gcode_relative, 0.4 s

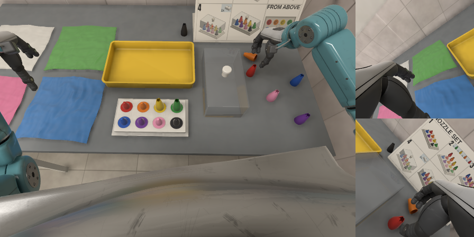R 511 -356 89, 0 0 -100, 100 -1 0, 50, tips 15 14 125, 21 79 125, 4 79 125. L 481 330 182, 0 0 -100, -98 -19 0, 96, tips 15 12 123, 21 -106 124, 4 -106 125. Base. Head -9 66. Camera 118 -9 547, 40 -6 -91, -15 -99 0

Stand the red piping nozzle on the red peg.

T1 G91 G1 X-0.8 Y0.1 Z-42.9 A0.0 B0.0 C0.0 S49.8
